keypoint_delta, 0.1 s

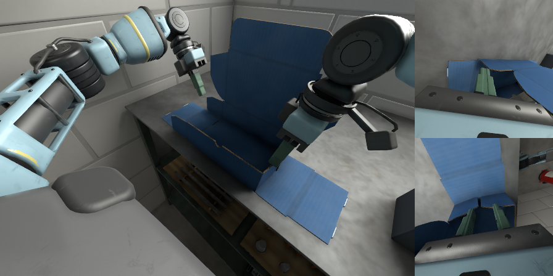R 158 265 222, -15 99 5, -70 -7 -71, 41. L -20 273 508, 38 85 -37, 60 -53 -59, 0. Base. Head 37 44. Camera 342, 0 70 72, 100 0 0

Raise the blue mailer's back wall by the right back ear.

R500512502501502500495500494 L513520523514478478515482475 B500500500
